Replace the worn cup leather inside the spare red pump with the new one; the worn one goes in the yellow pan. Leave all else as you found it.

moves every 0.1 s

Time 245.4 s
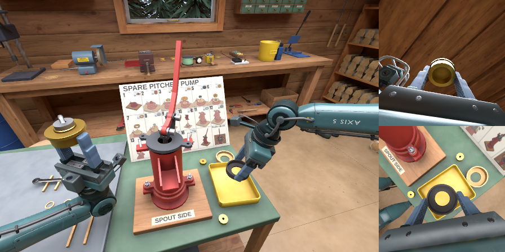C535 R535605340467594508521500598071e612534293 L442549312500400501404500530058e391583260 E489534

R501534501
R500518500
R500506499
hold
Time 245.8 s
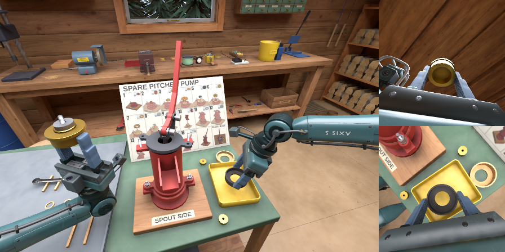C535 R535614340466594507521500598071e612538294 L442549312500400500404500530058e391583260 E489534

hold
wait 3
R500509501
R500520502
R501524502
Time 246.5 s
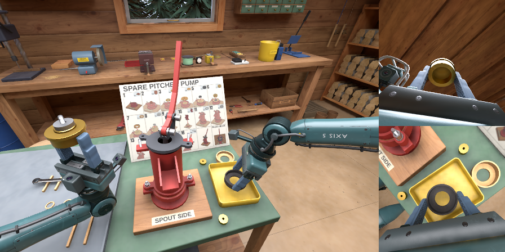C535 R535618340466594507520500598071e611539295 L442549312500400500404500530058e391583260 E489534

R501521501
R500515500
R500510500500500500500
hold
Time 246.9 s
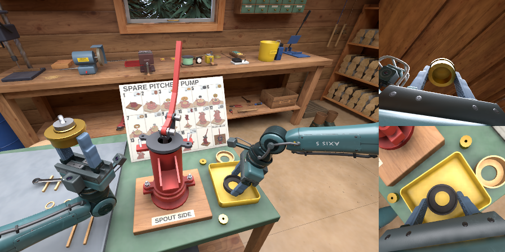C535 R535625341466594508520499598071e610542297 L442549312500400500404500530058e391583260 E489534

hold
hold
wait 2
R500500500500500500500
hold
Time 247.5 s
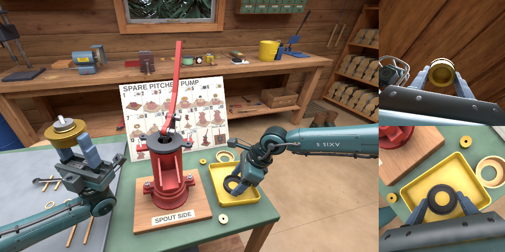C535 R535624341466594508520499598071e610541296 L442549312500400501404500530058e391583260 E489534

hold
hold
R500500500500500500521
hold
hold
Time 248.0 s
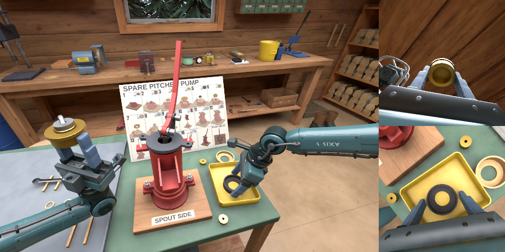C535 R535625341466594508520499598085e610541296 L442549312500400500404500530058e391583260 E489534

hold
R500496500499500500500
R501485499498500500500
R501474500
